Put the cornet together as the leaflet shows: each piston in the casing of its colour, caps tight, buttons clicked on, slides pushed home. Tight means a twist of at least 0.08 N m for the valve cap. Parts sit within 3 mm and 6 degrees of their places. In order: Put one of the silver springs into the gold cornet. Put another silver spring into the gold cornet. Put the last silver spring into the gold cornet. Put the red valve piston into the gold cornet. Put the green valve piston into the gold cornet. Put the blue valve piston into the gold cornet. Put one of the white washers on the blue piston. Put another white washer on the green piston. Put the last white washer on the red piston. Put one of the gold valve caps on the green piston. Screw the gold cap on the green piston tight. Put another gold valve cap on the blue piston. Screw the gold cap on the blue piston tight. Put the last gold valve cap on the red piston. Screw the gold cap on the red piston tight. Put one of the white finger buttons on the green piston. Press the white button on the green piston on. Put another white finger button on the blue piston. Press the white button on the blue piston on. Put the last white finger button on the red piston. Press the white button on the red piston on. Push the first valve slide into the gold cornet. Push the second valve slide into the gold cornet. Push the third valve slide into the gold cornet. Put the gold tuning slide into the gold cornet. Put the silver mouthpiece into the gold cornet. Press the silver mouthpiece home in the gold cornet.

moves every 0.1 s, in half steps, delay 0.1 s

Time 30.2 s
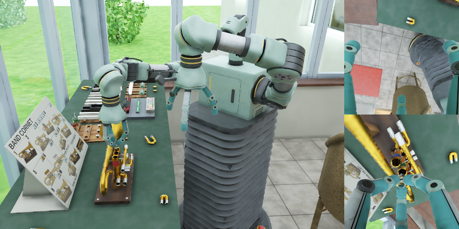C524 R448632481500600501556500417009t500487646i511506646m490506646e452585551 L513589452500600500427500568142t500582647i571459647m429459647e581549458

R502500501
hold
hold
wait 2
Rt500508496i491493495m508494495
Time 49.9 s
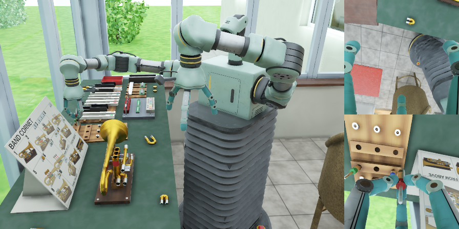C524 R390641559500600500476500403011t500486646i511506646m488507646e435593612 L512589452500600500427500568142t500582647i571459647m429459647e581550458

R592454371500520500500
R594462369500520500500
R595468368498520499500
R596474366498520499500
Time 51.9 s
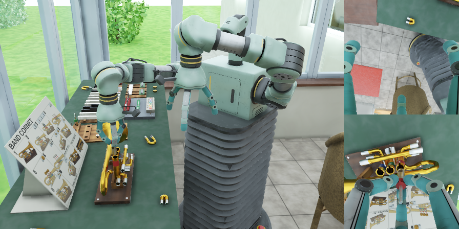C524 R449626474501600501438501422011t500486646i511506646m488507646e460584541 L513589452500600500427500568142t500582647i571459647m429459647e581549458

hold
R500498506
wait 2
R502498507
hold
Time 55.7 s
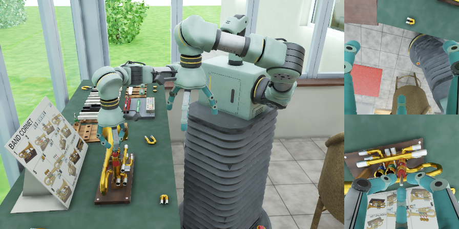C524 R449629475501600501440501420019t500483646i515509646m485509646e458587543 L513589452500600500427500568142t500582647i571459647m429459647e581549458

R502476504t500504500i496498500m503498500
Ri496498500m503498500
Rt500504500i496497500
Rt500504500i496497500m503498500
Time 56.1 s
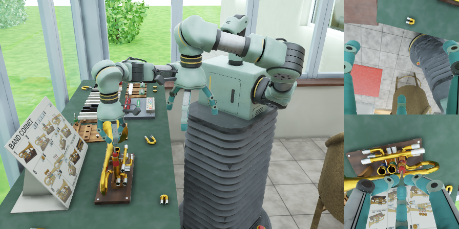C524 R449626475501600501440501420010t500487646i511506647m488507646e459583542 L513589452500600500427500568142t500582647i571459647m429459647e581549458

Rt500504501i496497500m503498501
Rt500504501i495498500m503498501
R502498501t500504500i496498500m504498500
Rt500505500m505497500
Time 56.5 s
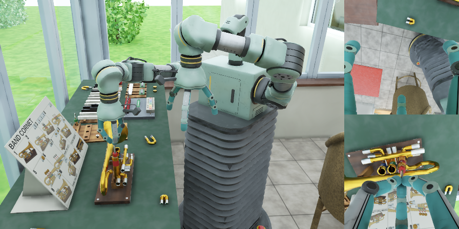C524 R449625475501600501440501420002t500491647i507504647m491505647e459583542 L513589452500600500427500568142t500582647i571459647m429459647e581549458

Rt500504498i496497497m504498498
R502498504t500505497i493496496m506497496
R502504504t500506497i493495496m506496496
R502512504
R502522504
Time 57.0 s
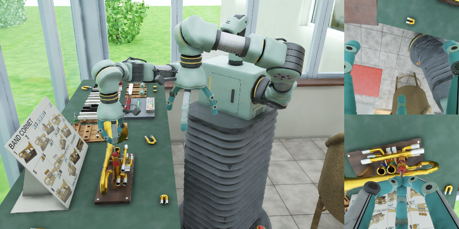C524 R449626475501600501440501420000t500493647i506504647m493504647e459583542 L513589452500600500427500568142t500582647i571459647m429459647e581549458

R502528504e497532495
R502530504
R500532503t500507497i491495495m509495496
R500532503m509495495
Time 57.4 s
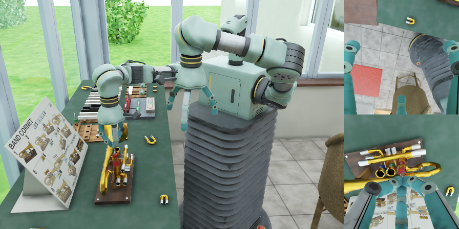C524 R449629475501600501440501420000t500494647i505503647m493504647e458587543 L513589452500600500427500568142t500582647i571459647m429459647e581550458

R502526501
R503518503
hold
hold
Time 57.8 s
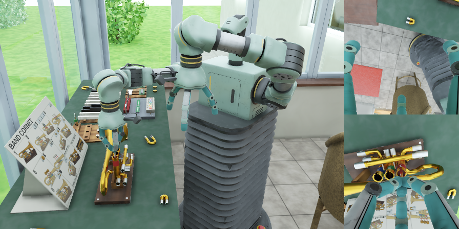C524 R449633475501600500440501420000t500495647i505503647m494504647e457590543 L513589452500600500427500568142t500582647i571459647m429459647e580550458

hold
R494492510t500504498i494496497m506496497
R487476523t500501499i498498499m502499499
R467466556500500500500t500499500i501500500m499501500
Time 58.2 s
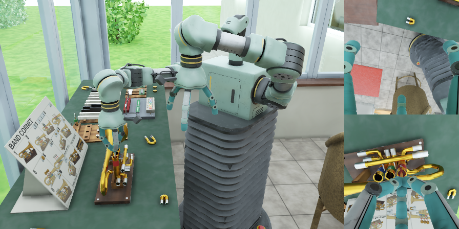C524 R449633475501600500440501420000t500495647i505503647m493504647e457590543 L513589452500600500427500568142t500582647i571459647m429459647e580550458

R448462590t500492500i506503499m493504500
R428462621t500485499i513507498m487507499
R418468636500502500500i512507499m489506499
R413480642500502500500i509505500m493504500
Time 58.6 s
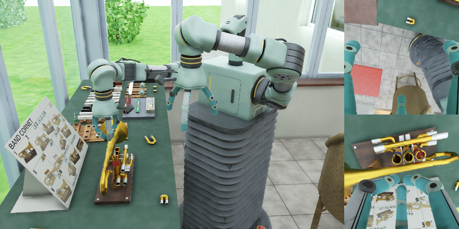C524 R440627489500600500440500420016t500484647i513507646m486508646e449587554 L513589452500600500427500568142t500582647i571459647m429459647e581550458

R413494642
R415508641500502500500
R415518641
R417528640
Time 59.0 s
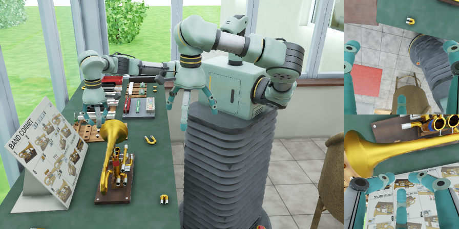C524 R425627512500600500439500421027t500478646i519511647m481511647e439587576 L512589452500600500427500568142t500582647i571459647m429459647e581550458

R415532639500502500500
R417536637
R415538636
R417540637502502501500
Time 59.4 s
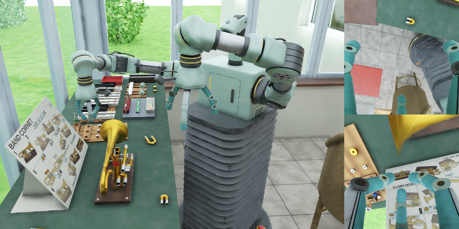C524 R410632535500600499438500421027t500478646i519511647m481511647e435591597 L512589452500600500427500568142t500582647i571459647m429459647e580550458

R417540637
R417540637502504501500
R418538636
R418540636
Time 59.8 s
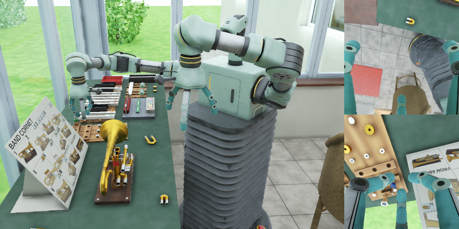C524 R396640558500600500437500422027t500478646i519511647m481511647e435594614 L512589452500600500427500568142t500582647i571459647m429459647e580550458

R418540636500502500500
R419538631
R426534624
R440528602500502503500
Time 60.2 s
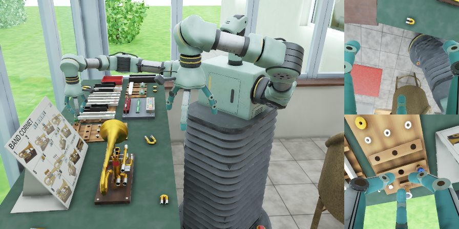C524 R382647580501600499437500423027t500478646i519511647m481511647e437597623 L512589452500600500427500568142t500582647i571459647m429459647e580550458

R455520578
R475510547
hold
hold
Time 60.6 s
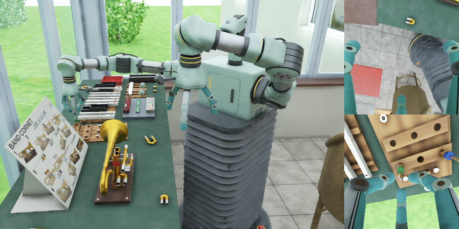C524 R374651593500600499436499423027t500478646i519511647m481511647e437599625 L512589452500600500427500568142t500582647i571459647m429459647e581550458

hold
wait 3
R505496497
hold
hold
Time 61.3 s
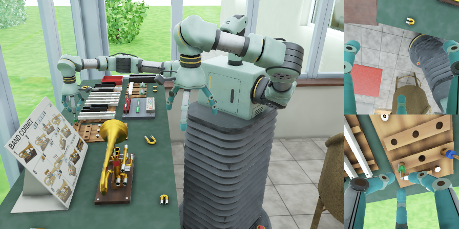C524 R374651593500600499436499423027t500478646i519511647m481511647e437599625 L512589452500600500427500568142t500582647i571459647m429459647e580550458

R504496498
hold
hold
R503516500
R504536501501502498500
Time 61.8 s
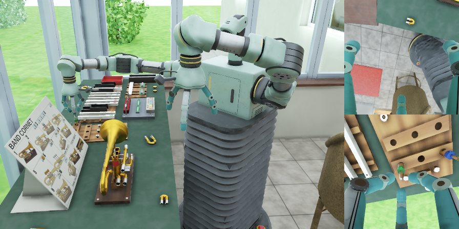C524 R374651593500600499436499423027t500478646i519511647m481511647e437599625 L512589452500600500427500568142t500582647i571459647m429459647e580550458

R504554501
R504558501t500504500i496498500m504498500
R504550501i496497500
R504540501t500504500i496497500m504498500
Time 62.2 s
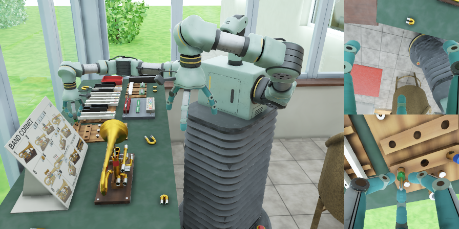C524 R374660593501600500435501424024t500480646i518510647m483510647e437602625 L512589452500600500427500568142t500582647i571459647m429459647e580550458

R504524501t500504500i495497500m505497500
Rt500504500i495498500
Rt500504500i495498500m505497500
Rt500501500i498499499m501499499
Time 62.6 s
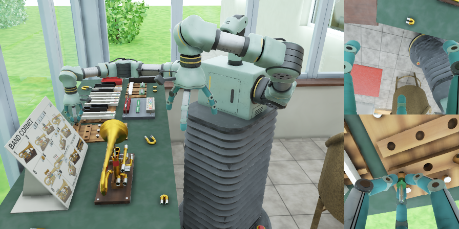C524 R374664593501600500435500424014t500484647i513508647m487508647e437605625 L512589452500600500427500568142t500582647i571459647m429459647e581550458

Rt500506497i491494495m509495495
Rt500512493i483490489m517490489
Rt500517490i479488485m522488485
Rt500516491m521488486
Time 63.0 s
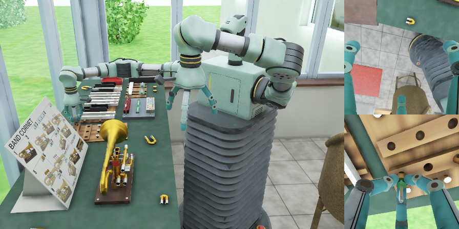C524 R374664593501600500435500424011t500486646i511507646m488507646e437605625 L512589452500600500427500568142t500582647i571459647m429459647e580550458

R504484498i480488486
R507464495t500515492
R519444479
R537434452500498500500
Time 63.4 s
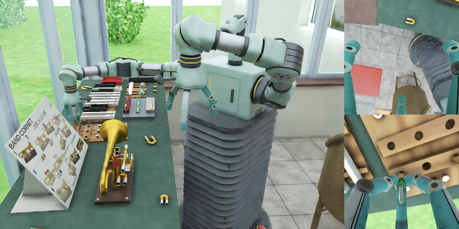C524 R375661592500600500435500424011t500486646i511507646m488507646e437604625 L512589452500600500427500568142t500582647i571459647m429459647e580550458

R557434420500496500500
R574438392500492500500
R584442377500492500500
R591444370500490500500
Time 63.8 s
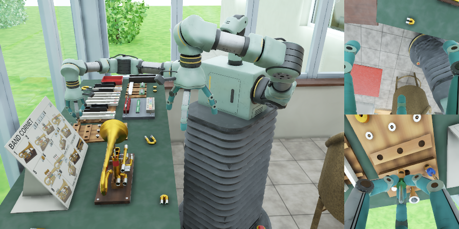C524 R383651579500600500437500422011t500486646i511507646m488507646e437600625 L512589452500600500427500568142t500582647i571459647m429459647e581550458

R592446368500490500500
R592446368500490500500
R592448368500492500500
R594448367498492499500
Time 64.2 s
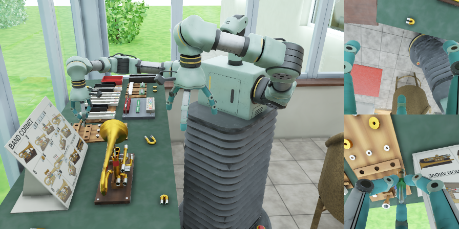C524 R398643557500600500442500419011t500486646i511507646m488507646e436597617 L512589452500600500427500568142t500582647i571459647m429459647e580550458

R594452367498492499500
R595456365498490499500
R595458365500490500500
R595462365500490500500
